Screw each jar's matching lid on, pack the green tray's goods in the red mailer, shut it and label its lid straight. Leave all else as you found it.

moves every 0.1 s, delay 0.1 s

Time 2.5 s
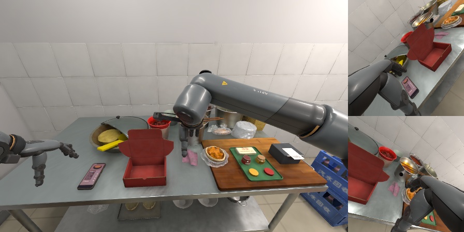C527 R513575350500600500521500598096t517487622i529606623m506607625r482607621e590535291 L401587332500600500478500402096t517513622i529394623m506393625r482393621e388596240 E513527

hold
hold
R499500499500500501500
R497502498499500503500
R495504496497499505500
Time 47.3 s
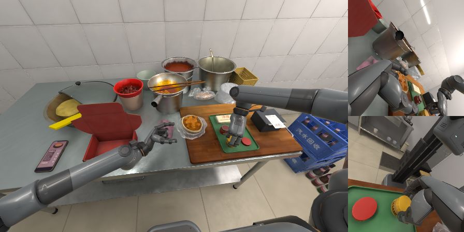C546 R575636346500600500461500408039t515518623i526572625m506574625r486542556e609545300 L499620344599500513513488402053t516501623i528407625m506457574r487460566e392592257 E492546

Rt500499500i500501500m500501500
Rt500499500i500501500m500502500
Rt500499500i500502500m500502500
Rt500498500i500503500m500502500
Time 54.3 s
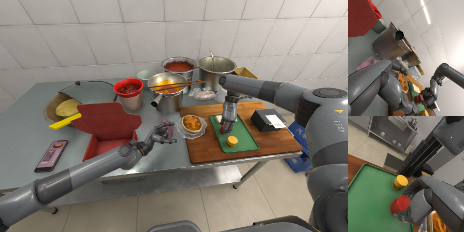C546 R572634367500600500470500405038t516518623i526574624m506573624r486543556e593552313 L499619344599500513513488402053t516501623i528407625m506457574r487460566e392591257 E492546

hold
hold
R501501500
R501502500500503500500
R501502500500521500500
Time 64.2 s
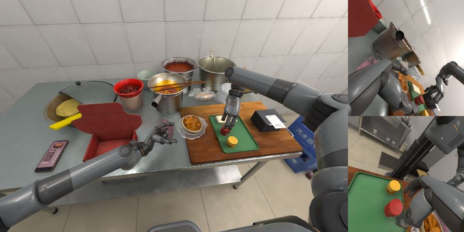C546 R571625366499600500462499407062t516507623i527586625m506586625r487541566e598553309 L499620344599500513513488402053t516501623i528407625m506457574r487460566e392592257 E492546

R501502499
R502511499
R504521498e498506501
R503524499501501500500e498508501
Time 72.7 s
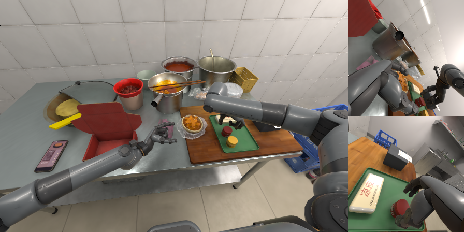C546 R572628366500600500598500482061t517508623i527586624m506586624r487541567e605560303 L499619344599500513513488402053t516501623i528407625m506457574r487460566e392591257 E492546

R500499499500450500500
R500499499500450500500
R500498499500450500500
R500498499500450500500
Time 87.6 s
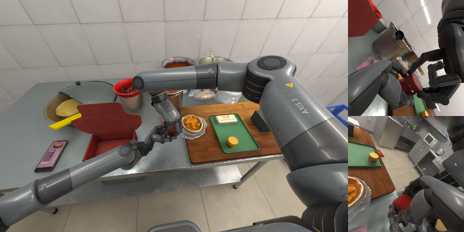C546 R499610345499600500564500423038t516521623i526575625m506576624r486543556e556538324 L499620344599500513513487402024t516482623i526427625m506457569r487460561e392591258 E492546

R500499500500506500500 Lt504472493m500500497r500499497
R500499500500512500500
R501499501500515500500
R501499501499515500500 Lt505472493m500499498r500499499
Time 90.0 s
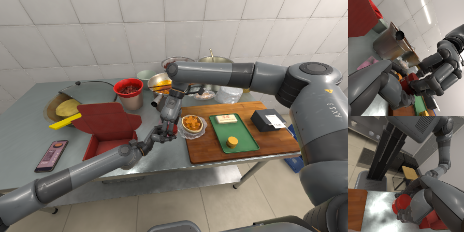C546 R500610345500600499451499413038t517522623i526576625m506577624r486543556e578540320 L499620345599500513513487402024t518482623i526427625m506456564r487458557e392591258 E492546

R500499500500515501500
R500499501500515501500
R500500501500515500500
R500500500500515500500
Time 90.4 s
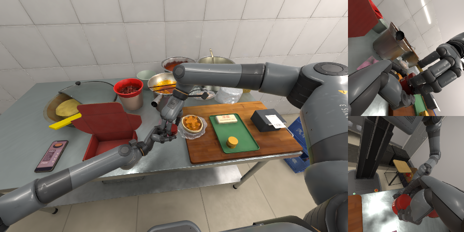C546 R500610345499600499433499426038t517522623i526576625m506577624r486543556e584539318 L499620345599500513513487402024t518482623i526427625m506456564r487458557e392591258 E492546

R500499500500515501500
R500499501500514501500
R501499501500511500500
R500499501500508500500 Lt502473493r500499499
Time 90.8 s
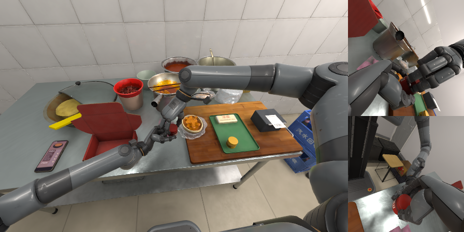C546 R500610344499600499419499441038t517522623i526576625m506577624r486543556e589538315 L499620345599500513513487402024t518481623i526426625m506456564r487458557e392591258 E492546

R500499501500506500500
R500500501500505501500
R500499501501505501500
R500499500500500500500 L500500500500500500500
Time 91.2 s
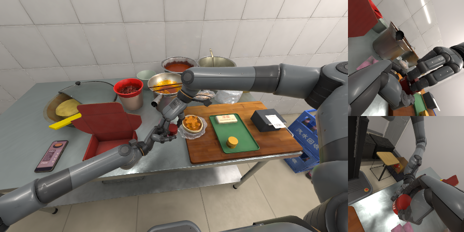C546 R500610344499600499414499449038t516522623i526576625m506577624r486543556e591537314 L499620345599500512512487402024t517481623i526426625m506456564r486457556e392591258 E492546

hold
hold
hold
hold
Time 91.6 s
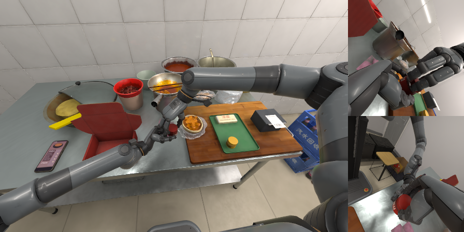C546 R500610344499600499414499449038t516522623i526576625m506577624r486543556e591537314 L499620345599500512512486402024t516481623i526426625m506456564r486457556e392591258 E492546

hold
R500499500500504500500
R500499500500510500500
R501499500500514500500
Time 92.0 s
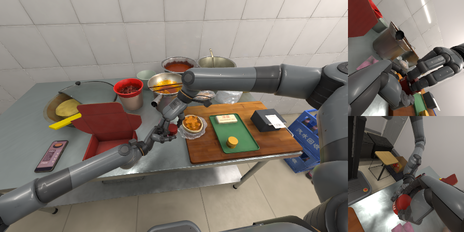C546 R500610344499600499412499452038t516522623i526576625m506577624r486543556e591537314 L499620345599500512512487402024t516481623i526426625m506456564r486457556e392591258 E492546

R501499500500516500500
R501499500500514500500
R500499501500509500500
R500500500500498500500 L500500500500500500500
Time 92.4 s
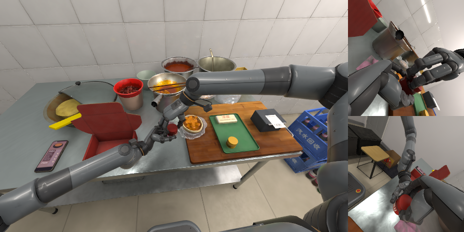C546 R500610344499600499405499470038t514522623i526575625m506577624r486543556e594535311 L499620345599500512512487402023t516481623i526426625m506456564r486457556e392591258 E492546

R500500500t507524493m500485496
hold
hold
hold
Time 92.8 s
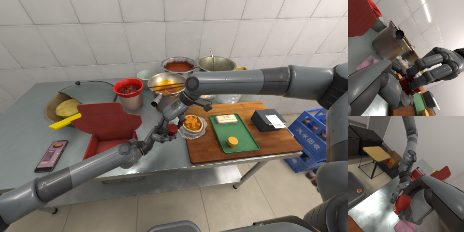C546 R500610344499600499406499466038t515522623i526575625m506577624r486543556e594535311 L499620345599501511511486402023t515481623i526426625m506456564r486457556e392590258 E492546

R500499500500497500500t506526493i499486497m500485496 Lt504481496i498521494
R500499500500493500500 Lt501495499i499506499
R500499500500491500500 Lt500501500i500499500
R500499500500492500500 L499500500i500499500
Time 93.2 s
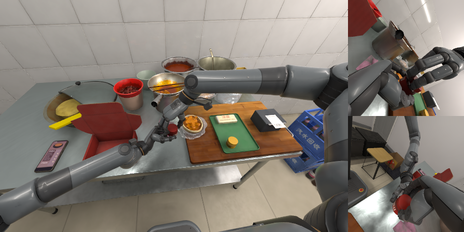C546 R500610344499600499408499460038t517521623i526575625m506576624r486543556e594536312 L499620345599501511511486402025t516482623i526426625m506456564r486457556e392591258 E492546

R500499499500495500500 Lt500501500i500498500
Lt500501500i500498500
Lt500505500i500494500m500500502r500501502
Lt501511500i501490500m500500506r500502506
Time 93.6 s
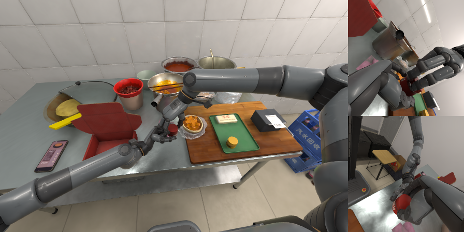C546 R500610344499600499411499454038t518521623i526575625m506576624r486543556e592537313 L499620345599501512511487402029t516485623i526423625m506456564r486457556e392591258 E492546

R500500500t502525493m500487497 Lt501515500i501489500r500502508
L499500500t501509500m500500506r500502506
L492500499t500503500m500500505r500500505
L483500498m500500504r500500503
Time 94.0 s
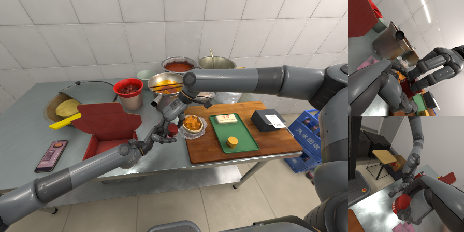C546 R500610344499600499411499454038t518521623i526575624m506576624r486543556e592537313 L498620345599500512512487402048t517498623i527412625m506456571r487460564e392591258 E492546

L475500496m500500503
L469498495501500500500
L460496493503501501500
R498499499t501524493i499487498 L452493491506503503500e509521446
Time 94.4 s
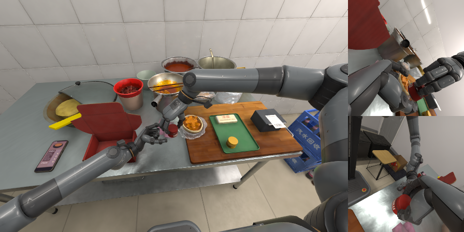C546 R500610344499600499411499454038t518521623i526575624m506576624r486543556e592537313 L487619343599501511511488401047t516497623i527411625m506456575r487460566e390594247 E492546

R487500497500502500500 L449489488510505506500e510516453
R474501496500505500500 L449484486513506507500e508510463
R466502495500506500500t502524494m500487496e480497511 L451482485515507507500e505505473
R463501495500506500500e477495511 L451481485515508507500
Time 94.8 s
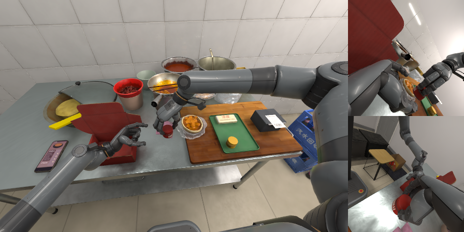C546 R493611343499600499409499458038t517521623i526575625m506576624r486543556e589537315 L465614337600509504504503400047t516497623i527411625m506456575r487460566e393600227 E492546

R464501495501506500500 L452480485515508507500
R465501494500506500500t502522494m500488496 L453480485515508507500
R465501494500506500500 L454480485515508507500
R464501494500506500500e472495508 L453481486516509507500
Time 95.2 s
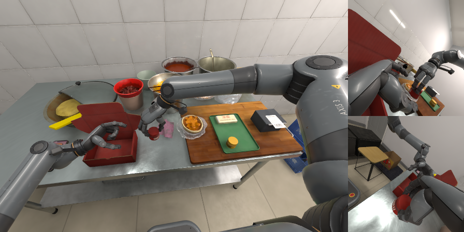C546 R477612340500600499406500467038t517521623i526575625m506576624r486543556e579536320 L445606330598520496491525403047t516497623i527411625m506456575r487460566e394599220 E492546

R464500494501506501500t502524494i499488498e471493507 L453482488518510509500
R464501494501506501500e473494505 L454483491521512510500
R464501494500506500500e469497505 L459486496523513512500
R464501495500506500500e469495503 L465490501525514513500
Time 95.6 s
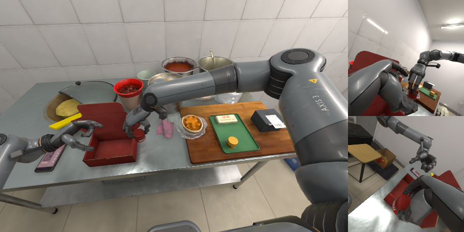C546 R462612337500600499403500475038t516521623i526575625m506576624r486543556e567534322 L424599325593536490472547416047t516497623i527411625m506456575r487460566e392597223 E492546

R465501495501506501500e468495502 L470492504526514513500
R465501495501506501500e468494500 L472494505526514513500
R465501494500506500500e466497499 L473495505525514513500
R464500494500506500500e466497497 L473494504525514513500
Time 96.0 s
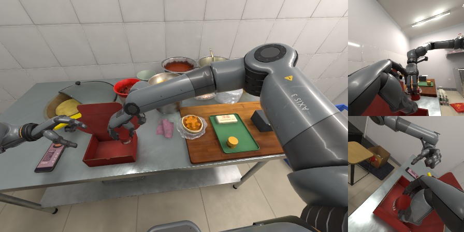C546 R446613335500600499401500484038t516521623i526575625m506576624r486543556e553532323 L410597325581558491447566447047t516497623i527411625m506456575r487460566e389595236 E492546

R465501494500506500500e466497495 L473495503525513514500
R465501494501506501500e467498494 L473495503526513514500e491478522
R464501493501506501500e467499492 L473495503526513513500e486469517
R465500494501506500500e466501490 L472495503525513513500e485465512
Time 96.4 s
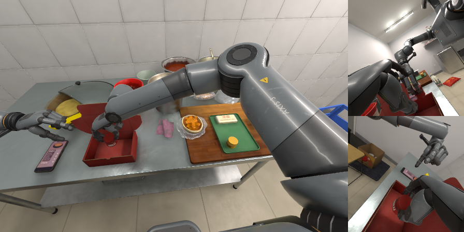C546 R430614332500600500400500493038t516521623i526575625m506576624r486543556e538532321 L397596327566575502426566485047t516497623i527411625m506456575r487460566e386588247 E492546

R467501495500505500500e469503489 L472495502525513514500e486465509
R471501496500505501500 L472495502525513514500e488466506
R483500497 L472496502526513514500e490470505
L473497502526513514500e492474502
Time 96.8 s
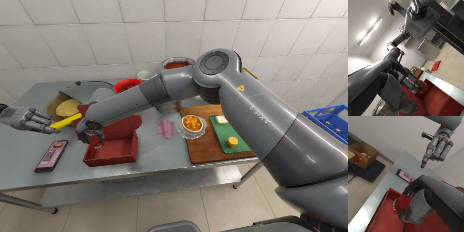C546 R417615330500600499400500501038t516521623i526575625m506576624r486543556e524533316 L384594329552583520415548522047t516497623i527411625m506456575r487460566e381573252 E492546

L473496502525513514500e494476500
L473497502525513513500e495480500
L473498502524513513500e497485496
L475498501522511512500e496487494
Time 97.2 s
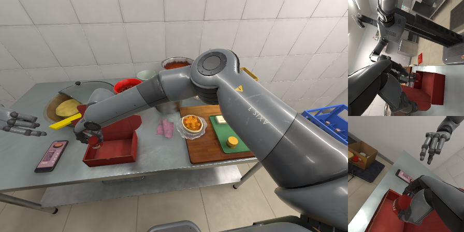C546 R417614330500600500400500501038t516521623i526575625m506576624r486543556e523533316 L371593330542581542416517552047t516497623i527411625m506456575r487460566e377563252 E492546

L485498501514507507500e497489496
Le499495498
hold
L501500500
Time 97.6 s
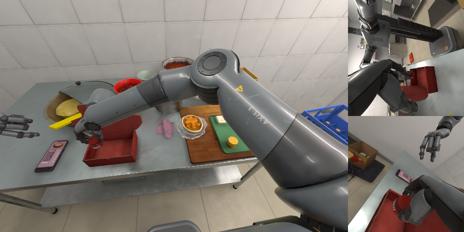C546 R417614330500600500400500501038t516521623i526575625m506576624r486543556e523533316 L366592330539576551420500560047t516497623i527411625m506456575r487460566e377559251 E492546

R500500500
R500509498
R501520496
R502529496
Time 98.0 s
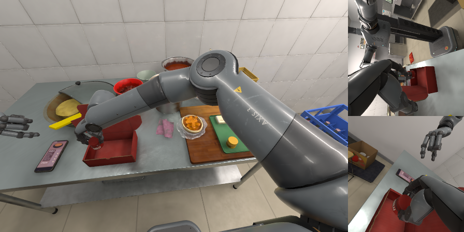C546 R417617330500600500400500501038t516521623i526575625m506576624r486543556e523533316 L366592330539577551420500560047t516497623i527411625m506456575r487460566e377559251 E492546

R501534498
R501536499e489518497
R500536499
R500531500
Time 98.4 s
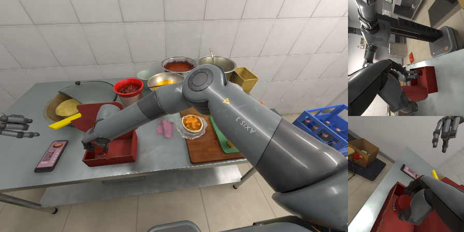C546 R417632328500600500400500501038t516521623i526575625m506576624r486543556e520540315 L366592330539577551420500560047t516497623i527411625m506456575r487460566e377558250 E492546

R501525500
R501515500
hold
R500500500
